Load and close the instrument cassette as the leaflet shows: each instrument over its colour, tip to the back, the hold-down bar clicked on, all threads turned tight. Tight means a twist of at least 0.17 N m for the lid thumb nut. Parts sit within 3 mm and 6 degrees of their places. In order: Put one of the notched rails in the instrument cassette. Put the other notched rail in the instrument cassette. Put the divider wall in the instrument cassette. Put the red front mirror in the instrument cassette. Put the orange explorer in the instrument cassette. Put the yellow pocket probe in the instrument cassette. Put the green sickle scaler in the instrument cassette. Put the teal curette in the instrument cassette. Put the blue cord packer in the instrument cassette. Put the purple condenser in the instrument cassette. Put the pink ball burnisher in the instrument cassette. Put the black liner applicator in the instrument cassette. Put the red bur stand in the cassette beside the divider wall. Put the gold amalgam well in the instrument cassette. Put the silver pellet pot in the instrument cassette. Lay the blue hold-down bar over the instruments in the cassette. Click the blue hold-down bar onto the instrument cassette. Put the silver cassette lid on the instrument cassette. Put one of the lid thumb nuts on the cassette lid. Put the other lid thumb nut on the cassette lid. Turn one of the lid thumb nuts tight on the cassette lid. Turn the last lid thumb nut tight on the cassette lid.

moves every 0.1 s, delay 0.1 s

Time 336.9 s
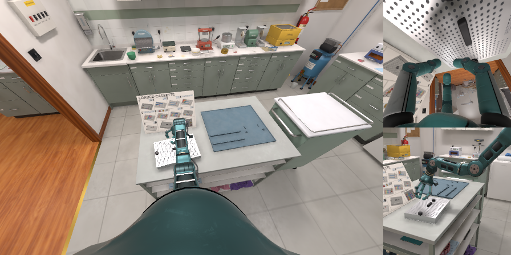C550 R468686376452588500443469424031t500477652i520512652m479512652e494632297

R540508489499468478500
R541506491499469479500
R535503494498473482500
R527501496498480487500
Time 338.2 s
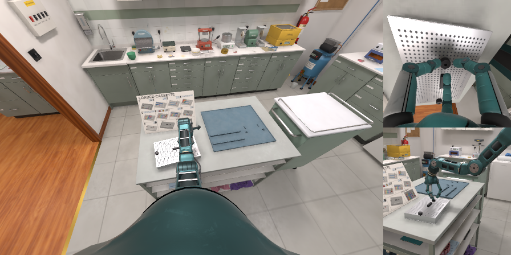C550 R492692370498598480489480403031t500477652i520512652m479512652e496631298

hold
R500502499500500500500
hold
hold
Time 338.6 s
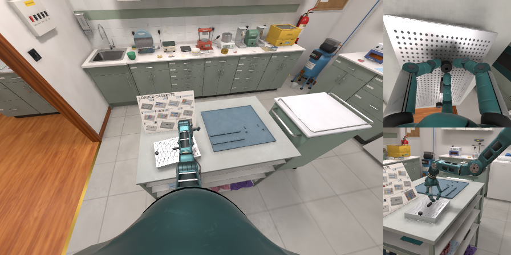C550 R492695370498598481489481402031t500477652i520512652m479512652e496631298

R500500500500501500500t500502500i499499500m502499500
R500500500500502500500t500504500i497498500m504498500
R500500500500504500500
R500500500500509500500t500504500i497498500m504498500
R501500500500527500500t500499500i497498500m504498500
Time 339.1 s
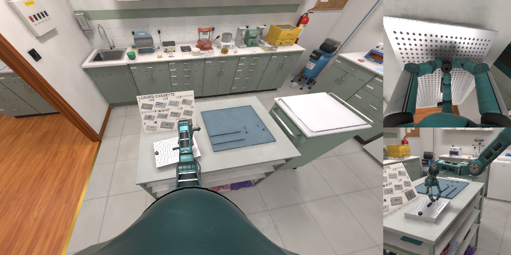C550 R492695370497598481486481403025t500479652i518510652m482511652e496631298

R501500499500546500500i497498500m504498500
R501500499500554500500i496498500m501500500
R502500499500555499500t500504499i498499499m503498498
R502500500500555499500t500509497i494497497m508495496
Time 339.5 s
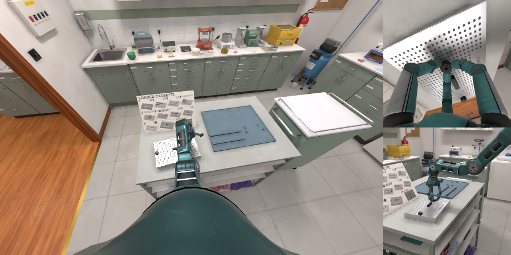C550 R492695370487598486435480427023t500478653i515509652m483510653e495630299

R500500500500556500500t500511496i490494494m514492493
R500499500500556500500m514492492
R500499500500555500500i490494494
R500499500499555500500
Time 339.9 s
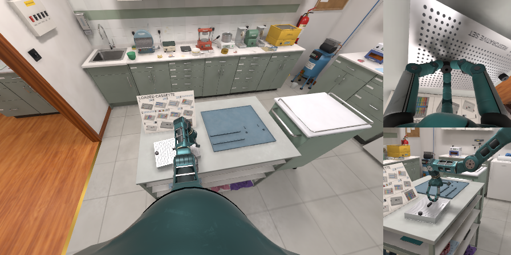C550 R492695369481598500402481500019t500482652i514508651m484509653e494625304

R500499500499555501500m513493493
R501499500500555501500
R501498500500556500500
R500498500500556500500
